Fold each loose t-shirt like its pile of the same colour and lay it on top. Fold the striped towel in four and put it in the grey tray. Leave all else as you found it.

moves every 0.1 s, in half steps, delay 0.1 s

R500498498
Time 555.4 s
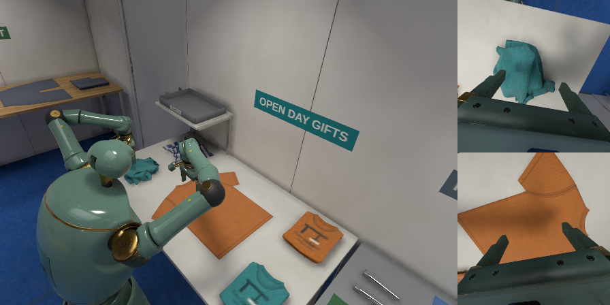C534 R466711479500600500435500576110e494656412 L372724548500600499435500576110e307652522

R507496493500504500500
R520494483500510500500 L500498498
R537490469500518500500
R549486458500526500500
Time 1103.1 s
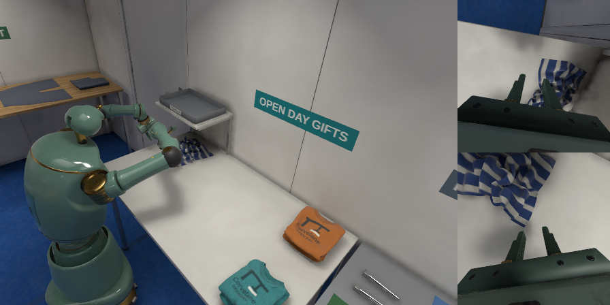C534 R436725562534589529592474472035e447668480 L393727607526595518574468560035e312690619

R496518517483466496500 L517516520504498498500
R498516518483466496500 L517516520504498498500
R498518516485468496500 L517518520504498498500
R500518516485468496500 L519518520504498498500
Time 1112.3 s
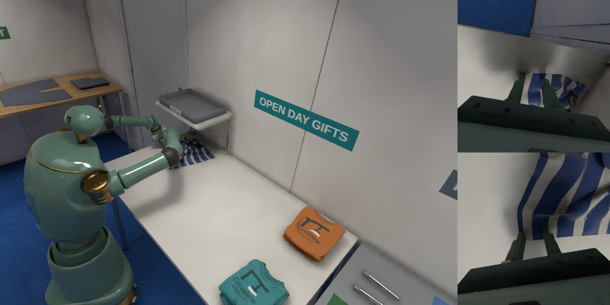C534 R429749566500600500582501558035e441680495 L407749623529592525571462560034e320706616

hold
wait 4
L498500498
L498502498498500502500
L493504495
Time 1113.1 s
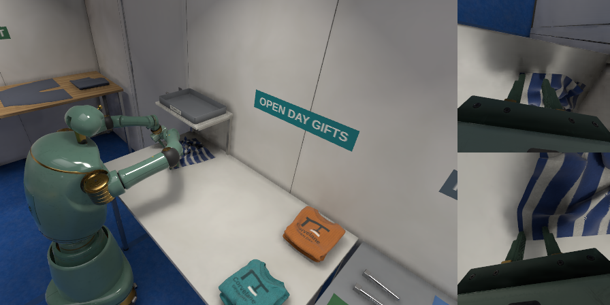C534 R429749566500600500582501558035e441680495 L407749623529592524571462560034e320705616

L484504488
L478504483498500502500
L477504481495500507500
L479506480491500511500
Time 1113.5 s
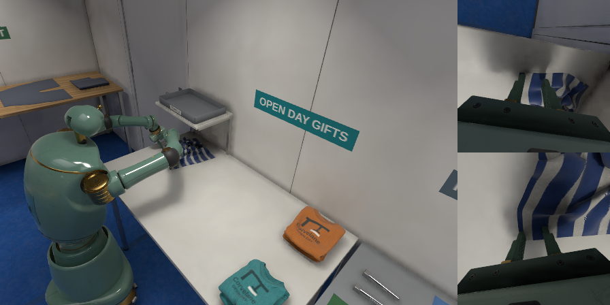C534 R429749566500600500582501558035e441680495 L404749621528593523571464560034e318705617

L480506482490500513500
L480506482488500514500
L477506481488500514500
L477506481488500516500
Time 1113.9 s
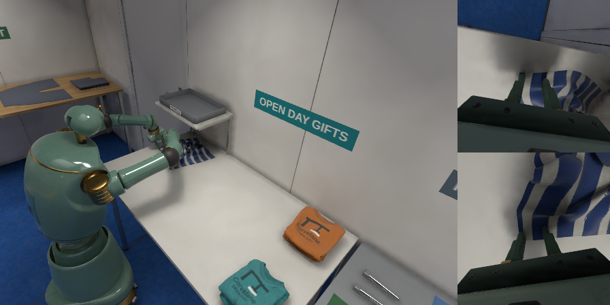C534 R429749566500600500582501558035e441680495 L400750617520597516574474563034e318704617

L479504480488500516500
L479504480488500516500
L478504483488500514500
L478504483488500514500
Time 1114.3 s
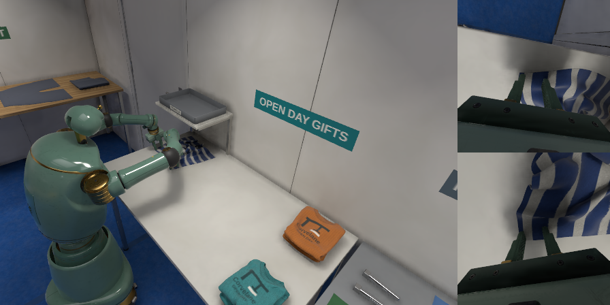C534 R429749566500600500582501558035e441680495 L396750613509599508576488564034e319702617

L480504482490500513500
L486502486493500511500
L493502493
hold
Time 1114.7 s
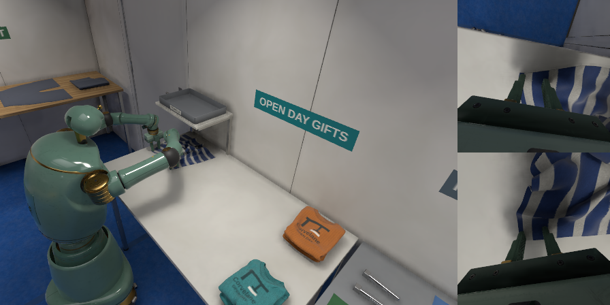C534 R429749566500600500582501558035e441680495 L392751610500600500576500565034e320700617

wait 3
R500502500
L500504500
R500504498
hold
L498506500
hold
R500506500
R500506500500500500495 L500504500500500500495
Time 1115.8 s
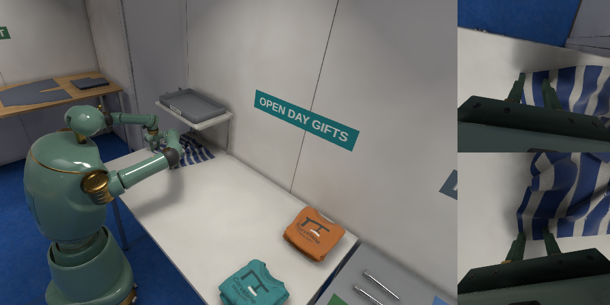C534 R429749566500600500582500558035e441680495 L392751610500600500576500565034e320700617

L500506500
R500504498
hold
R498504500498500500495 L500504500500500500495
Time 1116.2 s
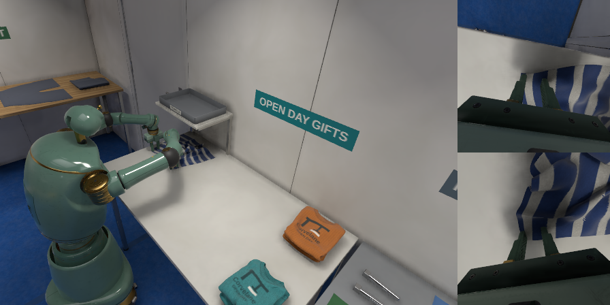C534 R429749566500600500582500558030e441680495 L392751610499600500576501565029e320700617

R498506500
hold
L500506500
R500504500500500502494 L500506500500500500495
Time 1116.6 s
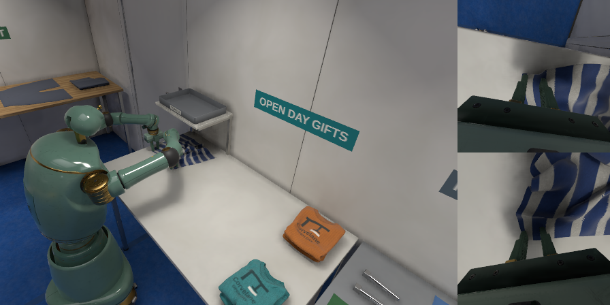C534 R429749566500600500582500558025e441680496 L392751610499600500576501565025e320700617

hold
hold
R500506498
R500506498500500500495 L500504502500500500494
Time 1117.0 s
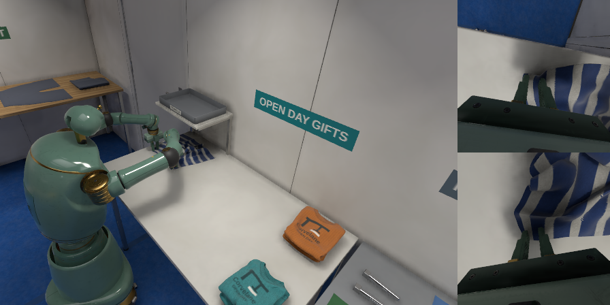C534 R429749566499600500582501558020e441681495 L392751610499600499576501565020e320700617

hold
L500506500
R500504500
R500504500500500500494 L500506500500500500495
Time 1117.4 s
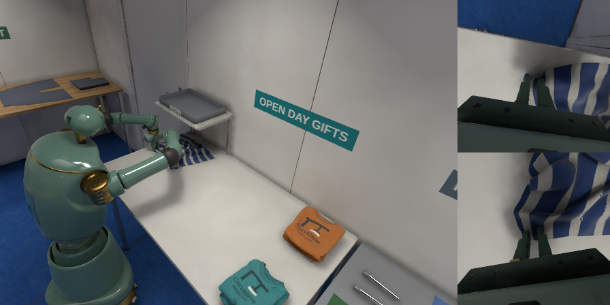C534 R429749566500600500582500558016e441680495 L392751610499600499576501565015e320700617

R500506500
R500506500500500500497 L500504500500500500497
hold
R498504500498500500495 L500506500500500500495
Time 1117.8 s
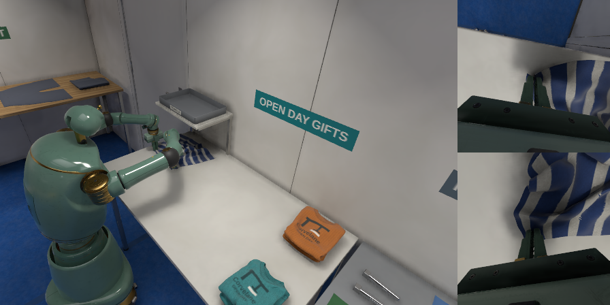C534 R429749566500600500582500558004e441681495 L392751610499600499576501565005e320700617

hold
hold
R500506498
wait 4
R500496500500502500500
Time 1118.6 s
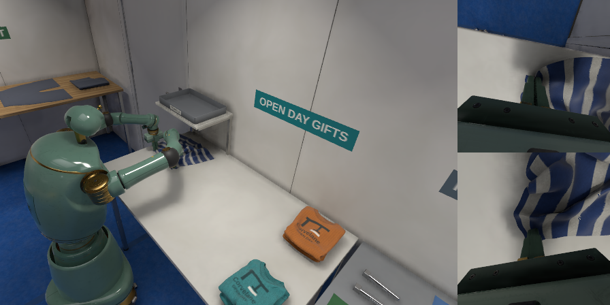C534 R429749566500600500582500558000e441680495 L392751610499600499576501565003e320700617

R500492500500504500514
R500488500500504500506
R500484502500504500533
R499484504
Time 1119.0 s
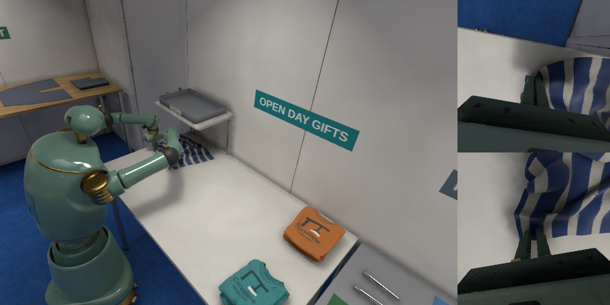C534 R429748566500600500583500556004e441680495 L392751610499600499576501565003e320700617

R499486506
hold
R500498502
hold
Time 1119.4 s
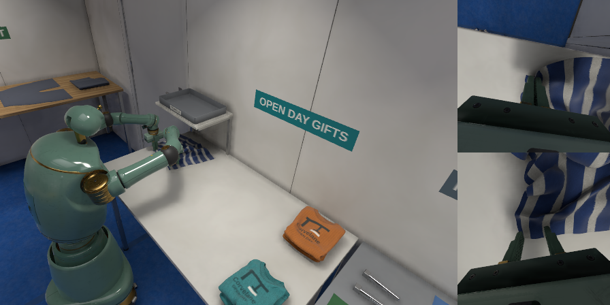C534 R429745567500600500583500555042e440678496 L392751610499600499576501565003e320700617

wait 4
R500500500
hold
hold
R500504500500502500500
R500508500500504500500
R500510498500504500500
R498510498502504500500
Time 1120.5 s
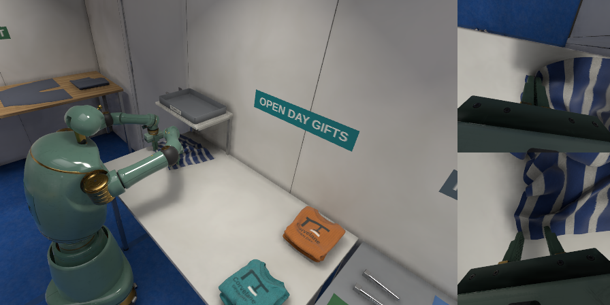C534 R429746567500600500584500554042e440679496 L392751610499600499576501565003e320700617

R498510498502506500500
R500510498500506500500
R500512498
R500512498500504500500
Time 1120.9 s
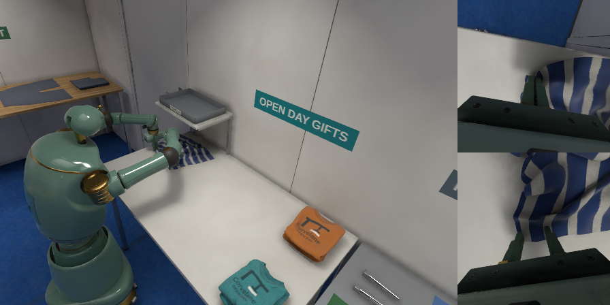C534 R429749566500600500586500551042e441680496 L392751610499600499576501565003e320700617

R500508498500504500500
R500500500500498500500 L500500500
hold
L500500500
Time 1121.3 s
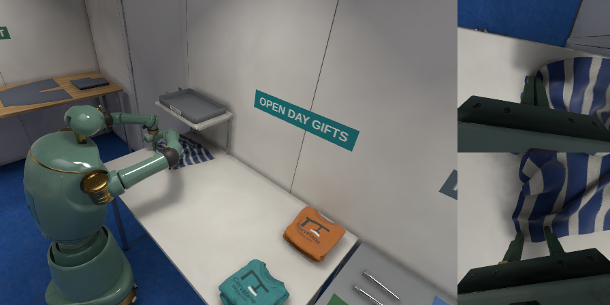C534 R429749566500600500587500550042e441681496 L392751610499600499576501565002e320700617

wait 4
R500504500
hold
R500506500
hold
hold
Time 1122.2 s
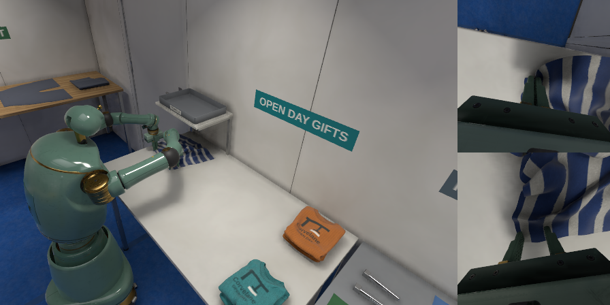C534 R429749566500600500586500550042e441681496 L392751610499600499576501565002e320700617

R500508500500500500495
hold
R500506500
hold
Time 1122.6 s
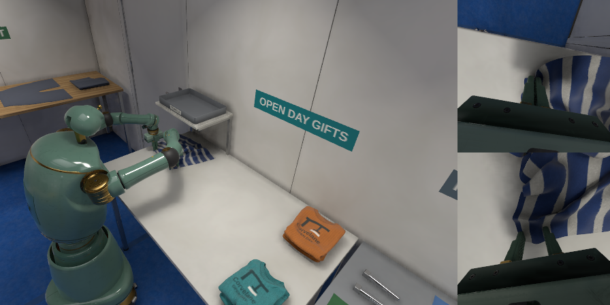C534 R429749566500600500586500550037e441681496 L392751610499600499576501565002e320700617

R500506498500500500495
hold
R500508500
hold
R500506498500500500495
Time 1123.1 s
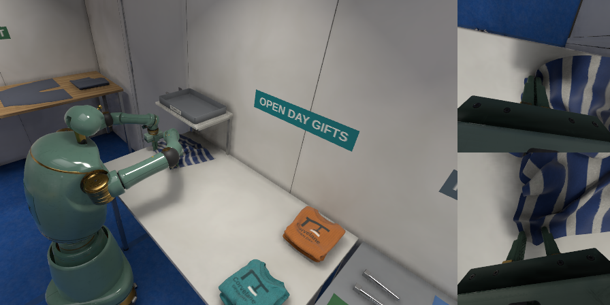C534 R429749566500600500586500550033e441681496 L392751610499600499576501565002e320700617

hold
hold
hold
R500508500498500500495
hold
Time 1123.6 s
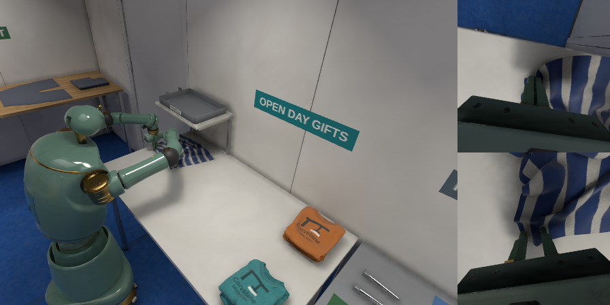C534 R429749566500600501586500550028e441681496 L392751610499600499576501565002e320700617

R500506498500500500500
hold
R500508500500500500496
hold
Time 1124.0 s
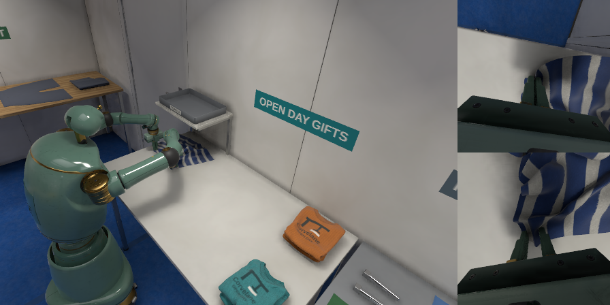C534 R429749566500600500586500550023e441681496 L392751610499600499576501565002e320700617

R500506498
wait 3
R500508500
hold
hold
R500506498
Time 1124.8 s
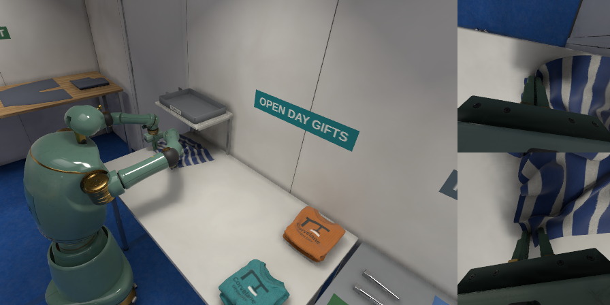C534 R429749566500600500587500550019e441681496 L392751610499600499576501565002e320700617

hold
hold
hold
R500508500
hold
hold
R500506498
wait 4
R500508500
hold
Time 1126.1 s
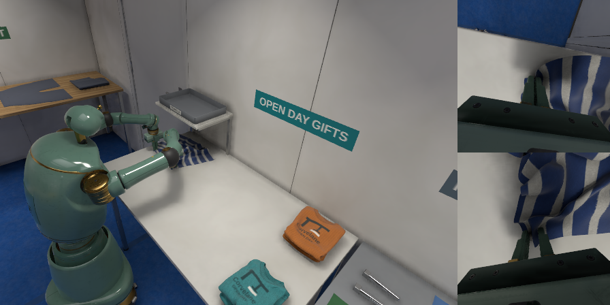C534 R429749566500600500587500550019e441681496 L392751610499600499576501565002e320700617

hold
R500506498
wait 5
R500508500
hold
hold
R500506498
hold
hold
hold
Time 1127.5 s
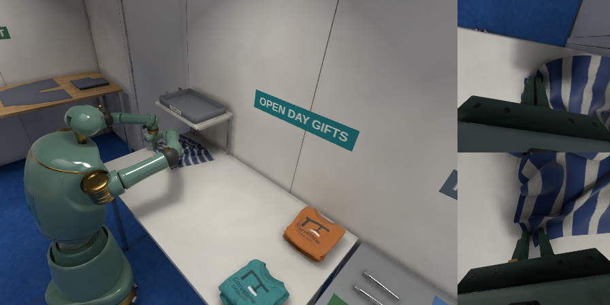C534 R429749566500600500587500550019e441681496 L392751610499600499576501565002e320700617

hold
hold
R500508500
hold
hold
R500506498
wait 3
R500508500
hold
hold
R500506498
R500506498500500500495
hold
hold
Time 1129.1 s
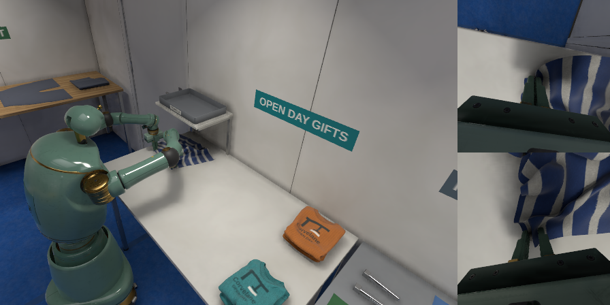C534 R429749566500600500586500550018e441681496 L392751610499600499576501565002e320700617

R500508500
R500508500500500500495
hold
R500506498
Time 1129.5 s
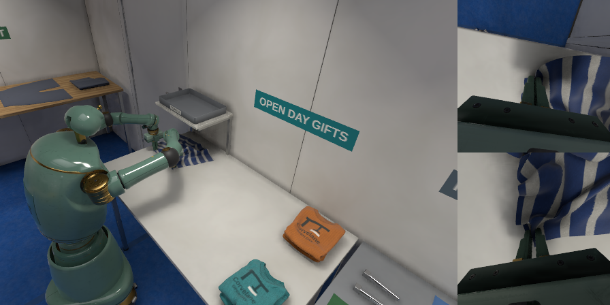C534 R429749566500600500587500550009e441681496 L392751610499600499576501565002e320700617

hold
R500506498500500500497
hold
hold
R500508498
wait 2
R500506498
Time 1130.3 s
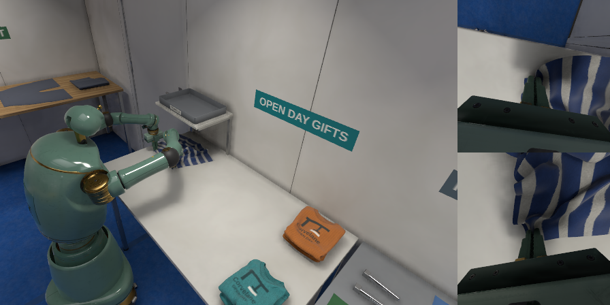C534 R429749566500600501586499550003e441681496 L392751610499600499576501565002e320700617

hold
hold
R500508498
hold
hold
R500506498
hold
hold
R500508498
hold
hold
R500506498
hold
hold
R500508498
hold
hold
hold
R500506498
hold
hold
R500508498
hold
hold
R500506498
hold
hold
R500508498
hold
hold
R500506498
hold
hold
R500508498
hold
hold
hold
R500506498
hold
hold
R500508498
hold
hold
hold
R500506498
hold
hold
R500508498
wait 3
R498496496 L498490498502500498500
R495486493500498498500 L495480495503500496500
R492472487501496496500 L491468491505500495500
R491462479503496496500 L484464488505500495500
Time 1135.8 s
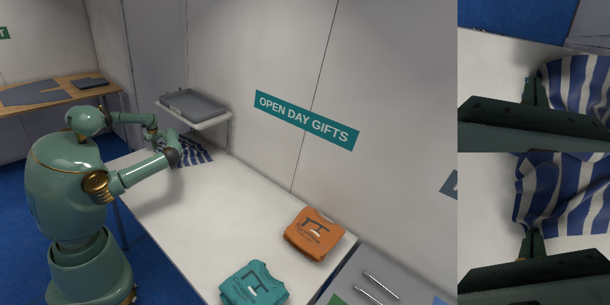C534 R429748565501600501586499551003e441680495 L391749609501600501576498565002e319699617

R492462471503496496500 L480464486503500496500
R493466463503496496500 L478466483503500496500
R495468456503494496500 L475466481503502496500
R496468452501494496500 L473470481
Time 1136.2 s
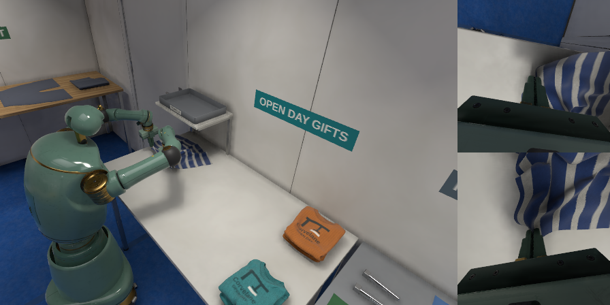C534 R427740559505600504584494554003e444674489 L387741606505600504576493565002e315695619

R496468450502496498500 L473470481504500498500
R498468452502496498500 L473470481504500498500
R498466454502496498500 L475466481502500498500
R497466456500496498500 L475466479500500498500
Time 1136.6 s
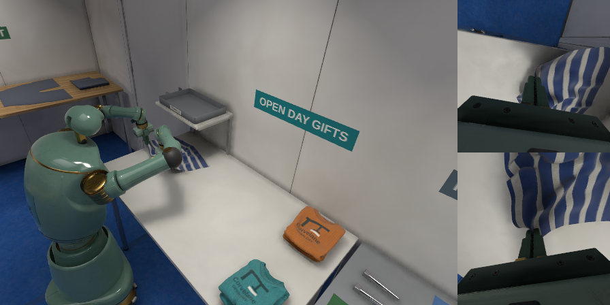C534 R427733548507600506582491557003e447669479 L381734602507599507576490564002e310691619

R497464458500496500500 L477466481
R499464458498496500500 L478464483
R499462458498496500500 L480462482
R499462460 L480462482
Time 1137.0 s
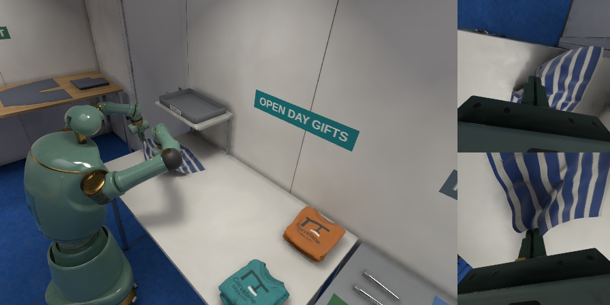C534 R426726539508600506580490559003e449664469 L377727598508599507576489564002e306685620

R499464462498496500500 L480464482
R500466466 L482468484
R501472474 L486474488
R500480480500498500500 L491480491
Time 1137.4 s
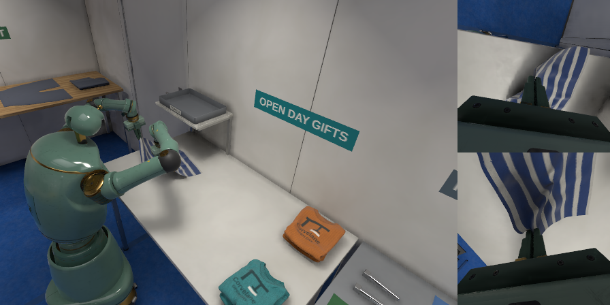C534 R426718532507600506579490561003e449660461 L373719595508599506576490564002e304680619

R499488488 L496488497
R500496496
hold
L500500500502500500500
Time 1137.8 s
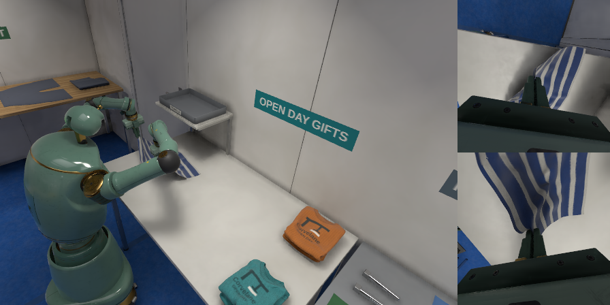C534 R426717530507600506578490562003e449659458 L372717594508599506576490564002e303678619

hold
hold
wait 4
R503490494500500498500 L498492498
R508482487501500496500 L496484497502500498500
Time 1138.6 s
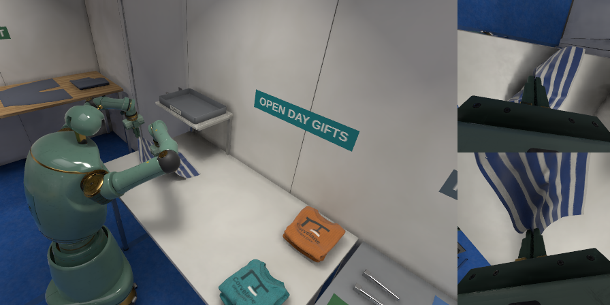C534 R426717530507600506578490562003e449659459 L372717594508599507576489564002e303678619

R511474478503498496500 L493474495503500496500
R515468472505498495500 L491468495505500493500
R516462468505498493500 L491464495505500493500
R514460468505498491500 L489460493507500493500
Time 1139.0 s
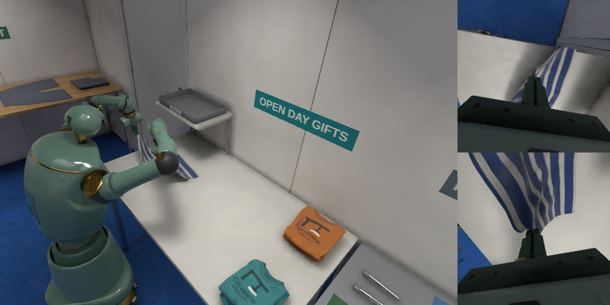C534 R430711525511599509577486562003e448657453 L371712594512599510575485564002e302675618

R512460466505496491500 L487460492507500495500
R512460466505496493500 L485460492505500495500
R510460465505498493500 L485460490505500493500
R508458465503500494500 L485460490505500493500
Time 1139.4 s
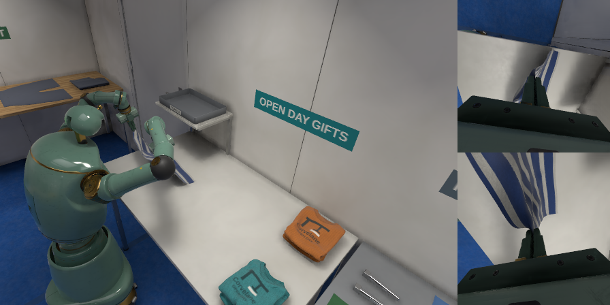C534 R432702518516598514575479563003e447655443 L369703592516598514575479563002e299670617

R504458463503500496500 L482460488505500495500
R502460464503500496500e495504462 L480460488505500495500
R499460462503502494500e500512470 L480460486505500495500
R498460464503502494500e499510476 L480460484503500496500
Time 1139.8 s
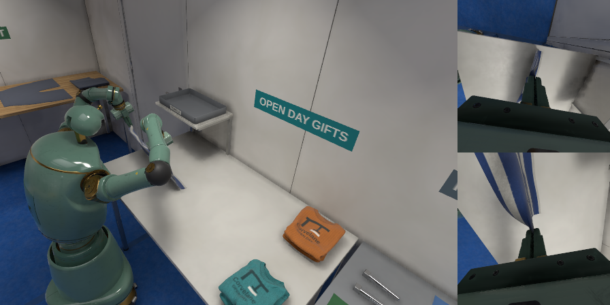C534 R433693510520596517574474562003e445654434 L365695590520596518574473562002e295665615

R492462465503500496500e499510474 L478458483503500496500
R488464465503500496500e497506474 L475458481505500495500
R486468465503500496500e496504480 L475462481505500495500
R486472467503500496500e498508486 L477464481503500496500
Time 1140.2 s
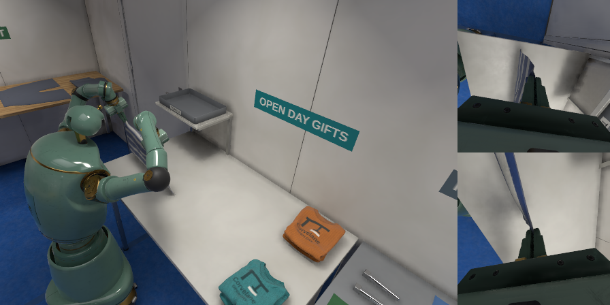C534 R431686503524595520573469561003e444656428 L360686586524595521572468561002e292660613

R487478473501500496500 L480472484504500498500e482478486
R490484481 L485480490504500498500e478476483
R493490491500502498500 L491488495e482482488
hold
